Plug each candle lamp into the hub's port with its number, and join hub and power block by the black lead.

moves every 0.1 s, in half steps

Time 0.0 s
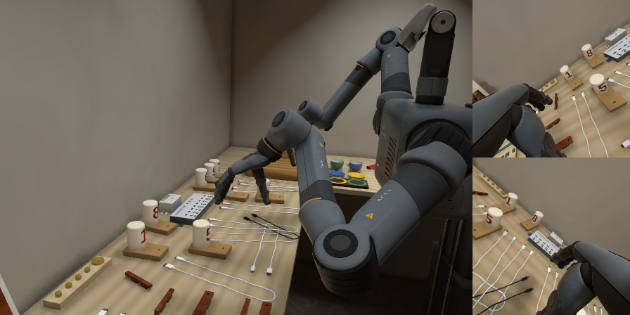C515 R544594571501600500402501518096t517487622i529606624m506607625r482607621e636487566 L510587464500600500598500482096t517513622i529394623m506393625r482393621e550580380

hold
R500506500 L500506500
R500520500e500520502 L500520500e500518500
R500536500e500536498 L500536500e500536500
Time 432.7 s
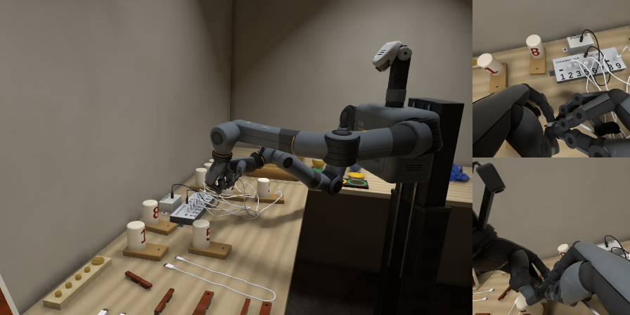C515 R499606547468550419407500537000t512538624i523545623m506555626r486542556e607627614 L497610542552580530584446500000t517464607i525446609m506455563r486457557e576559489

hold
hold
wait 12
Lt505492497i499512491
hold
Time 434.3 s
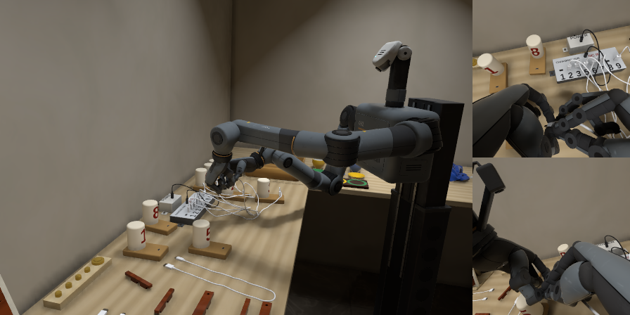C515 R499606547468550419407500537000t512538624i523545623m506556626r486542556e607627614 L497610542552580530584446500000t517464607i525446609m506455563r486457557e576559489

hold
hold
hold
hold
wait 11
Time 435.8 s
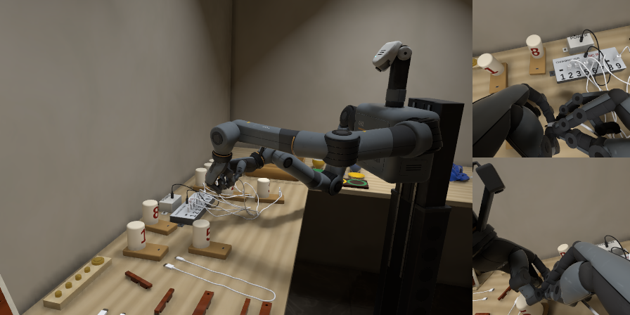C515 R499606547468550419407500537000t512538624i523545623m506556626r486542556e607627614 L497610542552580530584446500000t518464607i525446609m506455563r486457557e576559489

hold
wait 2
R500500500e496500509
Re491498516
R500498500
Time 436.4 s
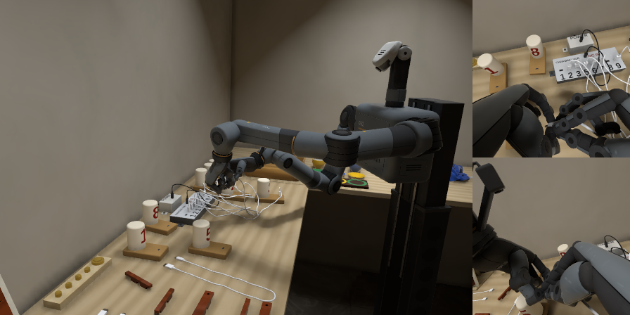C515 R499605547468550419407500537000t512538624i523545623m506556626r486542556e606626616 L497610542552580530584446500000t518464607i525446609m506455563r486457557e576559489

hold
R500500500
hold
hold
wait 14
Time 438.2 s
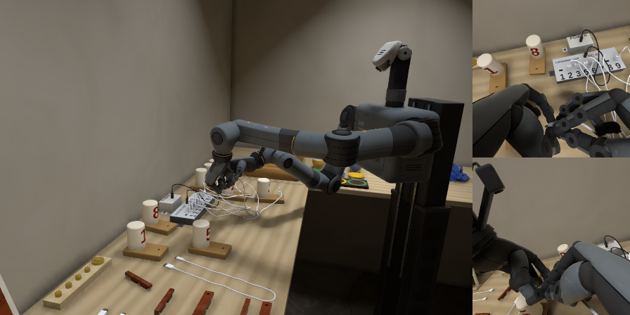C515 R499606548468550419407500536000t512538624i523545623m506556626r486542556e606626616 L497610542552580530584446500000t518464607i525446609m506455563r486457557e576559489

hold
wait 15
Lt503492497i499511492
Lt502495498i500507495
Lt500499499i500501499
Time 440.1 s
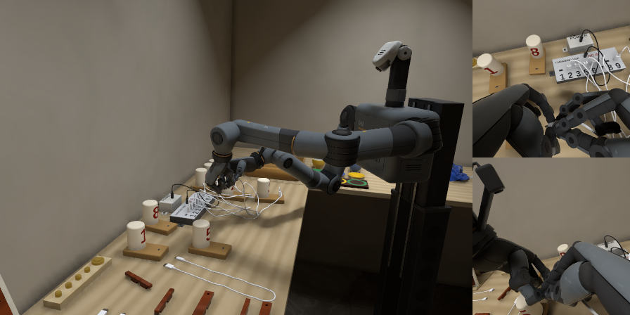C515 R499606548468550419407500536000t512538624i523545623m506556626r486542556e606626616 L497610542552580530584446500000t518464607i525446609m506455563r486457557e576559489

Lt500501500i500499500
Lt500502500i500499500
Lt501503501i500498500
Lt501504501i500498500
Lt501509502i501491500m500501503r500501503
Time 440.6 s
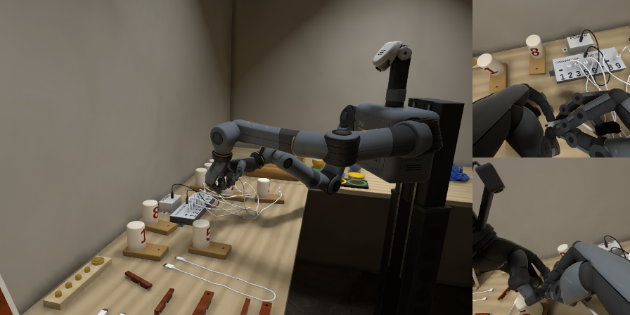C515 R499606548468550419407500536000t512539624i523543622m506556626r486542556e606626616 L497610542552580530584446500000t518466607i525443609m506455563r486457557e576559489

Lt500510502i501492500m500500506r500501505
Lt500510502m500500506r500501505
Lt500507501i500499500m500500506r500501505
Rt508530487i499493496m500483491r500501500 L497498497m500500505r500501505
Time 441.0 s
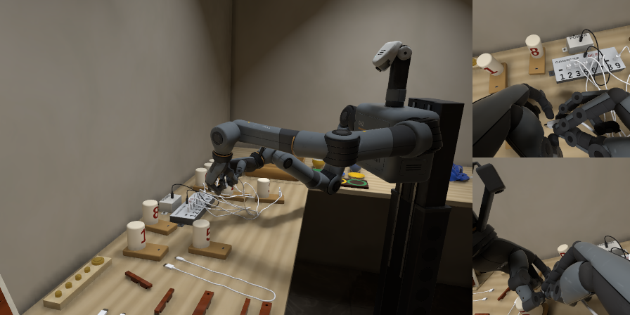C515 R499605548468550419407500536000t512540624i523543622m506557626r486542556e606626616 L498610542552580530584446500014t517476608i526435609m506456570r487459563e576559489

Rt507526490i500495498m500485493 L492490492m500501504
L486482485t500497499
R500500500 L483478479t500494499
L483480479m500500501
